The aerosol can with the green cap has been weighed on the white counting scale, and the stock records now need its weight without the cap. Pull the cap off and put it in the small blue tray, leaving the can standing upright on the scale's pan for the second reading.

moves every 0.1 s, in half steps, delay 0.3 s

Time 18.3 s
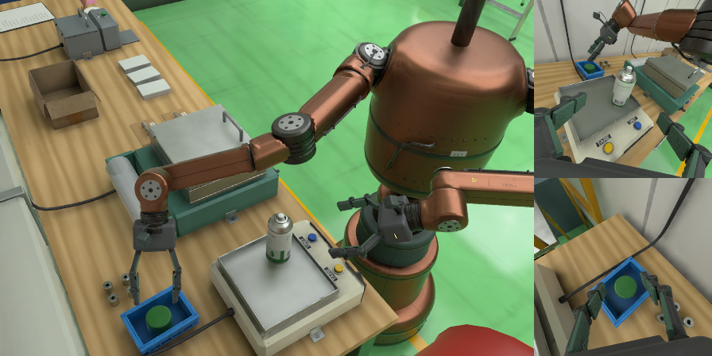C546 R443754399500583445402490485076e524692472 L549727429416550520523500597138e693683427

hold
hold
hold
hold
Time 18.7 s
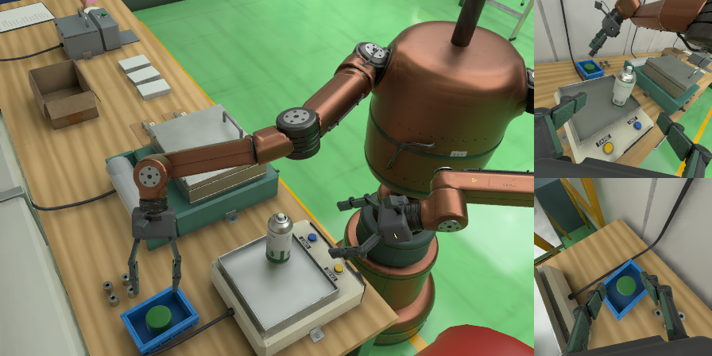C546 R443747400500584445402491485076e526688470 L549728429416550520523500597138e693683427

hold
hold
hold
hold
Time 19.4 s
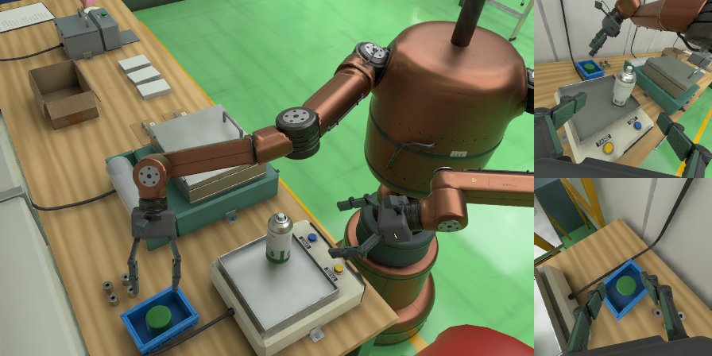C546 R443747401501584445402491485076e526687471 L549728429416550520523500597138e693683427

done
